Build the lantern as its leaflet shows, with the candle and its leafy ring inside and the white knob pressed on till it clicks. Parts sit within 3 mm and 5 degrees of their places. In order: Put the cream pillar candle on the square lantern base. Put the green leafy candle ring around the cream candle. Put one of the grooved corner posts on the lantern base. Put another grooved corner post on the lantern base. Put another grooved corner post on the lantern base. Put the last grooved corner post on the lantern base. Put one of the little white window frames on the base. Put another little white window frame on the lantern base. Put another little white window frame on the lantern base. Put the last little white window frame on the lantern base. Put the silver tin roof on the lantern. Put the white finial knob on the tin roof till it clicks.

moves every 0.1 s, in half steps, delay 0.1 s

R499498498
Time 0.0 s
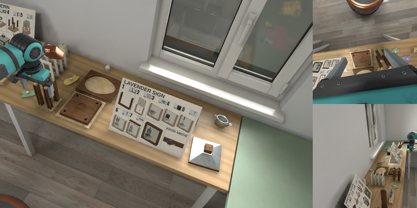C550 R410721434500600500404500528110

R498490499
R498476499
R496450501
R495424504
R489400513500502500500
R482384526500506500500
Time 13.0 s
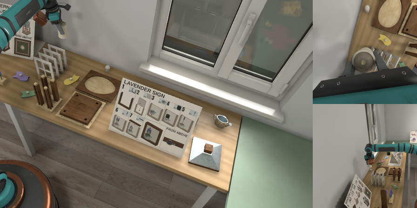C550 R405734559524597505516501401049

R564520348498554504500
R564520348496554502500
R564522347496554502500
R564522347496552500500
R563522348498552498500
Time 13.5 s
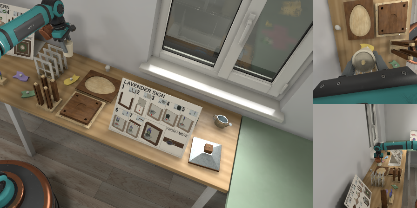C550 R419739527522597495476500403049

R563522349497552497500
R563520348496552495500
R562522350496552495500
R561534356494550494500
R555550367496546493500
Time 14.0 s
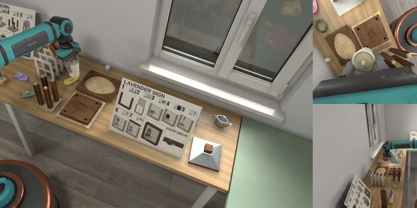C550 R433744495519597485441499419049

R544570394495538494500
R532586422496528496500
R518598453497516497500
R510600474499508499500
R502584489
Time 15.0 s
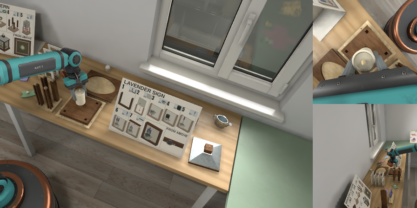C550 R442772475518596478424499435049

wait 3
R496498499
hold
hold
R498496499
hold
hold
R498510499
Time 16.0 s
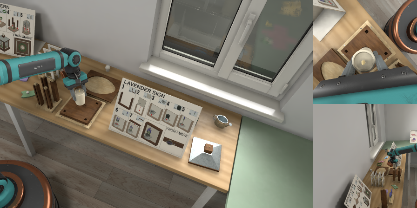C550 R441772475518596478424499435049

R500526500
R500544500
R500552500
R498546499
R500534500501500498500
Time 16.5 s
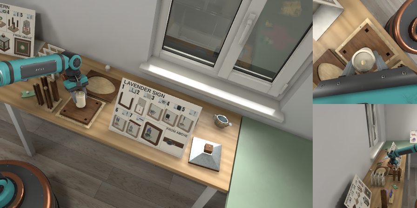C550 R442779475518596477424499435049

R498522499
R498514499
R498508499
hold
hold
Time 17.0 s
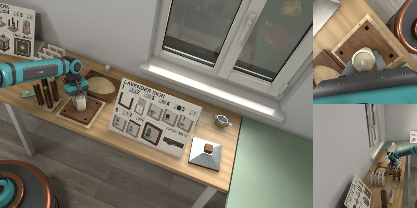C550 R442784475519596478424500435049

R498500499500500500521
hold
hold
hold
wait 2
R498480499
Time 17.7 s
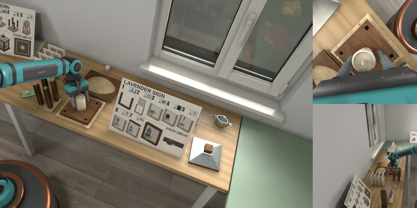C550 R442785475519596478424500435070

R498460499
R498428499
R500402500
R506384502500498500500
R515380510500494500500
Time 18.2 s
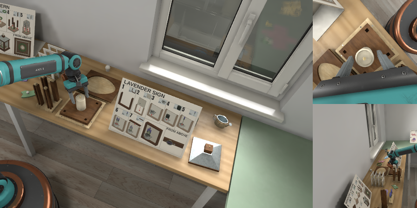C550 R442775475519596478424500435070

R539406525502484501500
R564440545500472503534
R592478565502462504500
R612502580501454501500
R624514585503448500500
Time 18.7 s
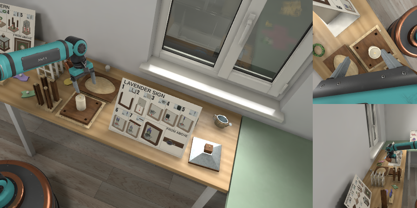C550 R451757482520596481433499425102

R627516589502446499500
R628518588502446499500
R629518589501446497500
R628518590501446497500
R627516589501446496500
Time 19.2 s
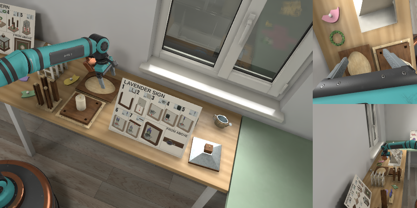C550 R479761501524597491466499406104

R623518587500448494500
R615522581501452492500
R591536565501462494500
R565552544502474494500
R533556525500486496500
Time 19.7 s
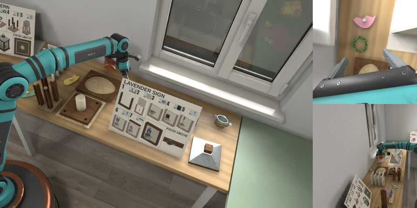C550 R506767520528596501504500400104

R513548511
R502528504500498498500
R498512500
hold
hold
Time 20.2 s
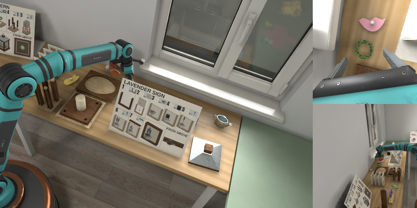C550 R509776522530595502509500400104

R498510500
R498524500
R498550500
R500568498
R500580498
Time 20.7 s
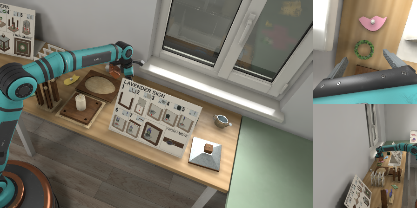C550 R509779522530595502509500400104

R500578498
R498564500
R498546500
R498524500
hold
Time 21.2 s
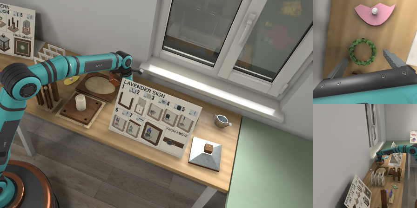C550 R509795522530595502509500400104

hold
hold
R498496498500500500460
R498496498500500500460
R498496498500500500460
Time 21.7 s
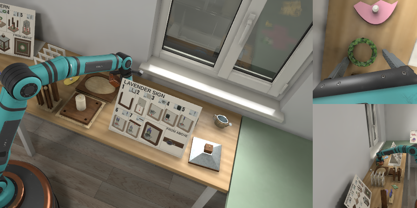C550 R509797522530595502509500400089

R498496498500500500460
R498496500500500500460
R498496500500500500461
hold
hold
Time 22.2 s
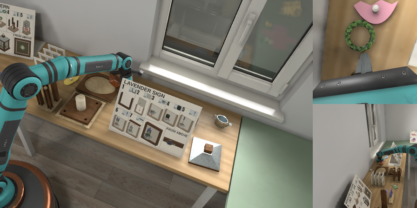C550 R509797522530595502509500400000

hold
hold
R498486498502500500540
R500478498502500498540
R508470499500500498540
R520472500500502496540
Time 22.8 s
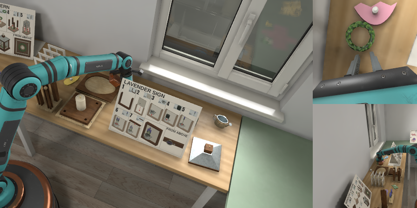C550 R509795522530595503509500400041

R534480499501504494540
R544486498501506490537
R548490498501506488500
R550492499501506488500
R546496499501506490500
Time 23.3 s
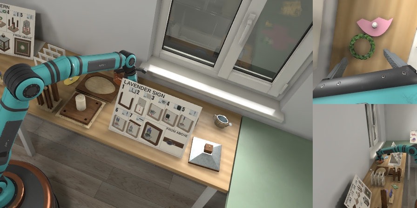C550 R518791522535594502506500400106

R540496500500506492500
R524494499
R510494498
hold
hold
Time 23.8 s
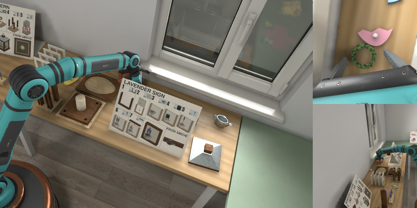C550 R524791522539592501503500400106

hold
R498508502
R498518502
R498526502
R498526500
R498518500
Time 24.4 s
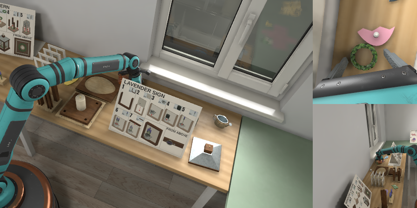C550 R524795523539592501503500400106

hold
hold
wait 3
R498496498500500500460
R498496498500500500460
R498496498500500500460
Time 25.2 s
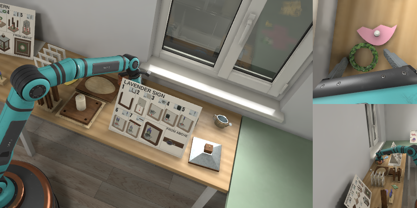C550 R524797523539592501503500400100

R498496498500500498490
R498496500500500498490
R498496500500500500490
hold
hold
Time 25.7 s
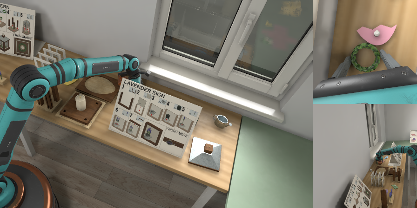C550 R524797523539592501503500400086

hold
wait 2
R498480498
R498458498
R496422498
R496392498
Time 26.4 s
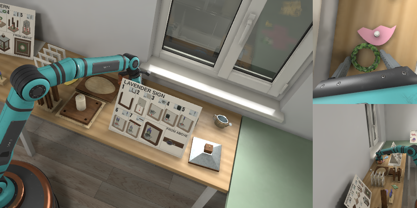C550 R524793523539592501503500400086

R498366500
R498348500
R496340498
R492338494500502498500
R474346483500508500500
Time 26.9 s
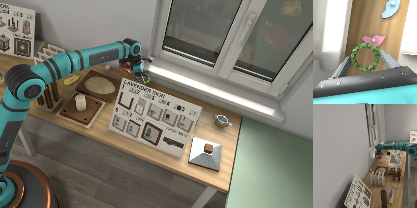C550 R524767523539592501503500400086

R451360471500516502500
R417392453502526504500
R389426435502534504500
R370462423500540504500
R361482418500542504500
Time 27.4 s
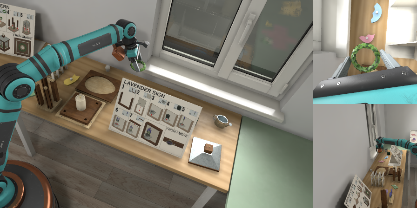C550 R512741516538593497489501401086

R356492417499544504500
R355496417499544504500
R356496416499544502500
R355496416499544503500
R357496416498544501500
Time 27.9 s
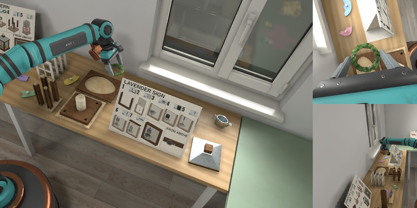C550 R480738497533593484456501410086

R356498416497544499500
R361510419497544499500
R368526425496542498500
R393552438497534500500
R421576453499524499500
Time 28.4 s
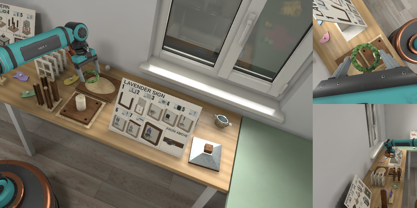C550 R453740481528592474432500427086

R452594472499514499500
R474600484500508500500
R488584492
R494562495
R497532497
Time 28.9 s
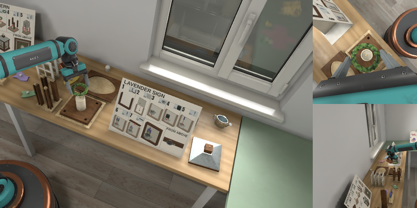C550 R442758475526592470424500435086

R498512499500500500500
hold
R498498499
hold
R497500497
R500512497
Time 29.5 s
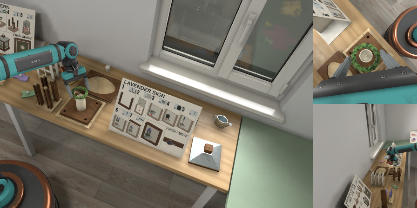C550 R442763475525592470424500435086

R500528497
R500552497
R500572497
R500588497
R498592499
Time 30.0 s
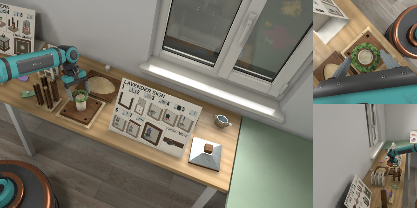C550 R442770474525592470424500435086

R498582499
R497566500
R498548499
R498534499
R498518499
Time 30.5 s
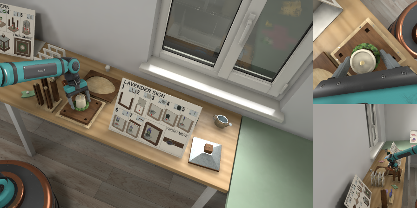C550 R442788474525592470424500435086

hold
hold
R498498499
hold
R498498499500500500520
hold
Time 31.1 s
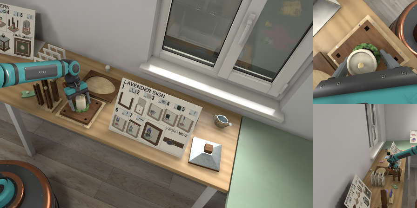C550 R442790474525592470424500435086

hold
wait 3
R498482499
R498464499
R498432499
R498406499
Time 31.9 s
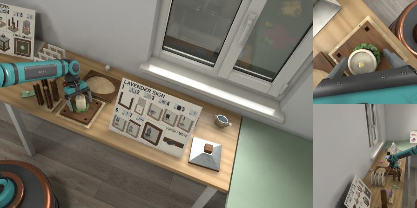C550 R442788474525592470424500435106

R498380499
R496362499
R486356498503506500500
R470358498508514499500
R443378499517530499500
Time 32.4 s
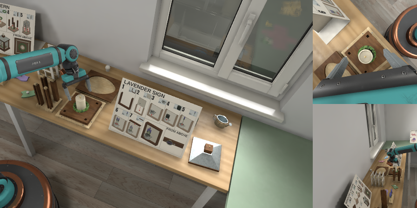C550 R442764474525592471423500436106

R412402501524546499460
R382436503530562500460
R361462503534572502460
R349480503537580507469
R346488502535582510500
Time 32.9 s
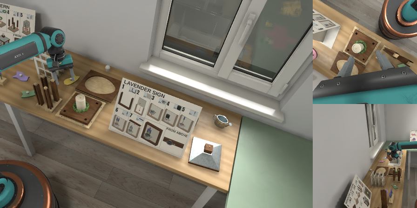C550 R423744475517596480406510466056

R356490502532578513500
R371494502527570513500
R396500503520558511500
R419508501515544510500
R451520501510528508500
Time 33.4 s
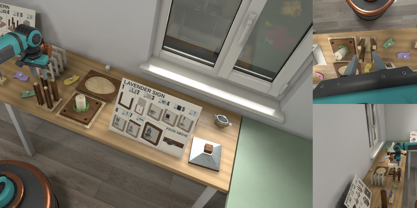C550 R392743476503600497403504525043

R473528500
R491524499
hold
R499502498
hold
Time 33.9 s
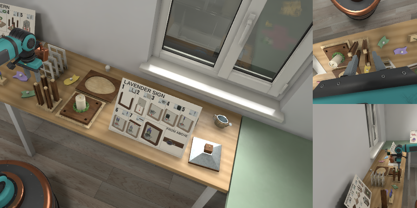C550 R388747476500600500406500534043

hold
R498514501
R498532501
R498548501
R500552500
R499554498
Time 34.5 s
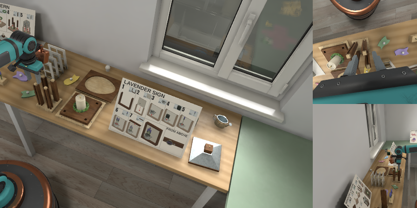C550 R387753476500600500406500534043

R499554498
R499550498
R500540500
R499526498
hold
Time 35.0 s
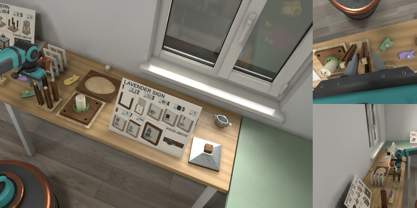C550 R387763476500600500406500534043

hold
hold
hold
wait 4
R501498497500500500460
R501498497500500500460
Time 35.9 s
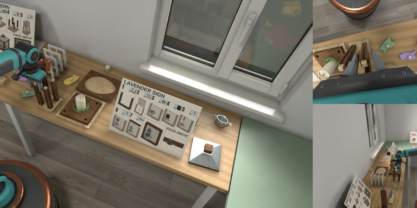C550 R387764476500600500406500534043

R499498498500500500464
hold
hold
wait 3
R499482498
R499462498
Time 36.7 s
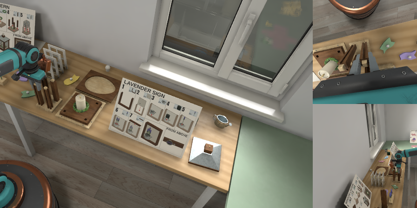C550 R388764476500600500406500534021

R499430498
R500400500
R499374498
R499356498
R499348498
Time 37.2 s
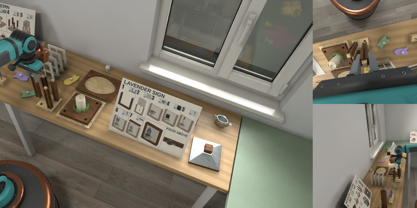C550 R388746476500600500406500534021

R504346499
R517354500
R537366502
R570400507
R601436511
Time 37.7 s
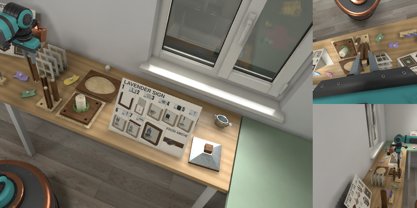C550 R391715477500600500406500534021

R628480514
R643510513
R650528515
R651534514
R651536514
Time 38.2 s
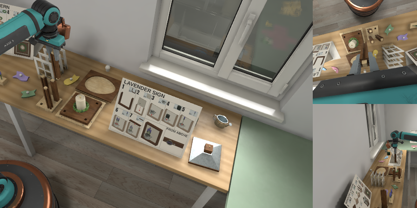C550 R419713480499600500406499534021

R650538515
R645546514
R639554514
R619570511
R593582509
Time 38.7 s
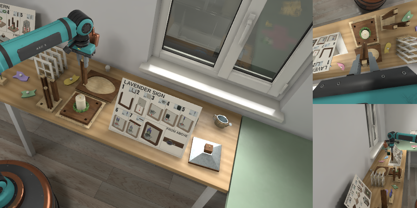C550 R450723483500600500406500534021

R561594506
R537600504
R519604500
R508600499500500500500
R500580500
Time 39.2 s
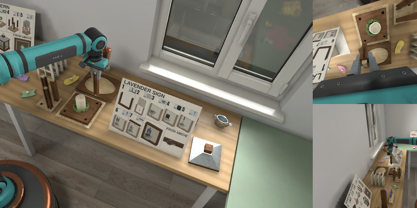C550 R462744484500600500406500534021

R497558499
R497530499
hold
R497500499
hold
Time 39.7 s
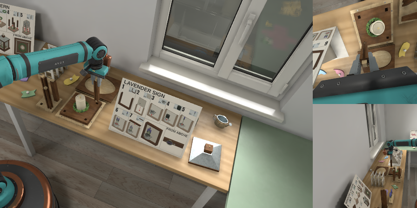C550 R462754484500600500406500534021

hold
hold
hold
R496496499
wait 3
R497510499
R497524499
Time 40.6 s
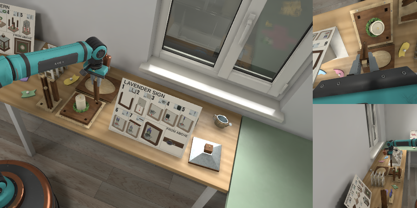C550 R461754484500600500406500534021

R498530501
R498526501
R497520499
R497518499
R499516498
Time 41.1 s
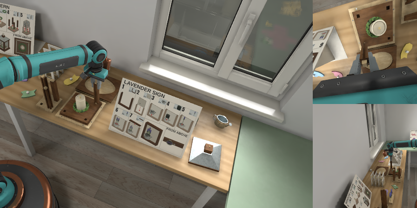C550 R461759485500600500406500534021

R497516499
hold
hold
hold
R499500498500500500521
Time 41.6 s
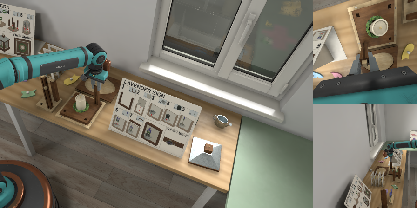C550 R461762485500600500406500534021

hold
R497498499
hold
hold
hold
